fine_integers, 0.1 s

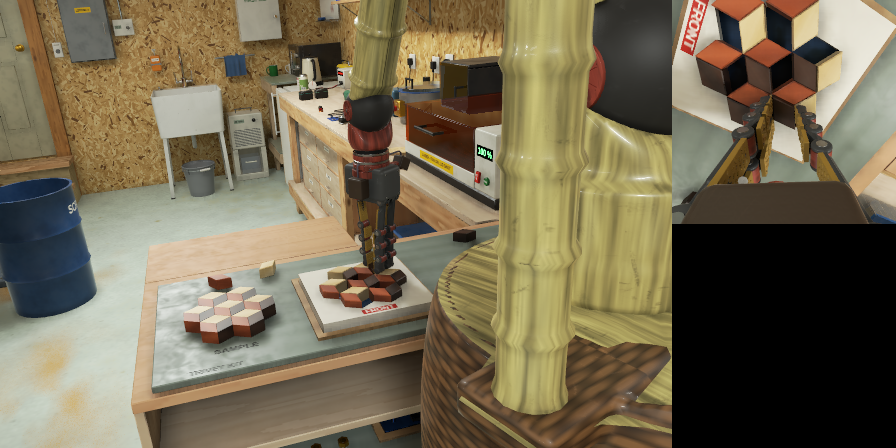R 553 -107 67, 0 1 -100, 98 22 1, 25. Base. Camera -221 449 499, 80 -49 -35, -55 -83 -7
55320,-10655,6718,-19670,-24480,-121,2455,0,0,0

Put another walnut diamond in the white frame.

55306,-10661,6732,-19674,-24490,-129,3955,4,9,0
